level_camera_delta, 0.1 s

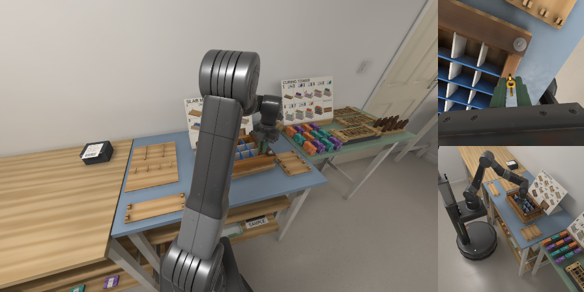R 207 493 595, -1 100 0, 69 0 -72, 15. Base. Camera 1490, 0 62 78, 100 0 0

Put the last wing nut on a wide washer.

R536504516501497499485 B500500500
